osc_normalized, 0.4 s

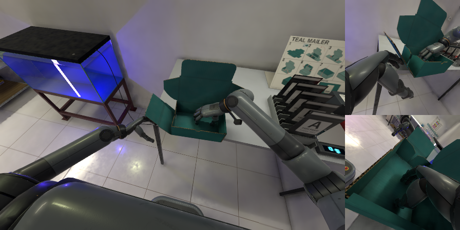R 537 -58 799, 5 1 -100, -2 100 1, 55, tips 16 16 123, 27 87 125, 6 88 124, -16 88 121. L 420 176 820, 5 -83 -55, -99 2 -13, 81, tips 16 2 124, 28 -96 124, 6 -95 125, -17 -96 121. Base. Camera 119 19 1369, 60 14 -79, 23 -97 0

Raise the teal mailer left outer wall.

[0.000, 0.000, 0.000, 0.000, 0.000, 0.000, -0.32, 0.000, 0.000, 0.000, 0.000, 0.000, 0.000, 0.000, 0.000, 0.000, 0.000, 0.000, 0.000, 0.085, 0.001, 0.260, 0.276, -0.266, -0.265, -0.66, 0.000, 0.000, 0.000, 0.000, 0.000, 0.000, 0.000, 0.000, 0.000, 0.000, 0.000, 0.000, 0.000, 0.000, 0.000]
